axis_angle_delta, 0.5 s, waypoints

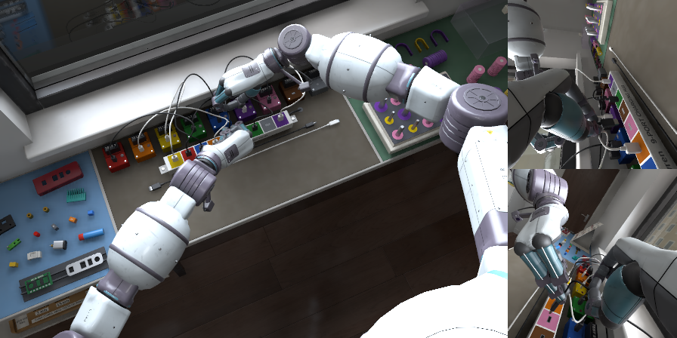R 759 -20 145, 0 46 -89, 4 89 46, 0, tips 25 49 134, 28 65 136, 9 56 78. L 708 -10 112, 78 -12 -62, 4 99 -15, 0, tips 22 -49 154, 25 -69 156, 9 -55 80. Base. Camera 148 151 1299, 34 -14 -93, -39 -92 0

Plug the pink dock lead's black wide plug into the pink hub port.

right position: 0.8 0.2 -0.7; rotation: 0.21 -0.34 0.92 1.8; thumb: 0.1 1.1 -0.6; index: 0.2 -1.1 -0.6; middle: 0.0 0.0 0.0
left position: 0.6 0.1 -1.7; rotation: 0.13 -0.98 -0.17 0.1; thumb: 0.1 -1.1 -0.3; index: 0.1 1.0 -0.3; middle: 0.0 0.0 0.0
base: 0.0 0.0 0.0
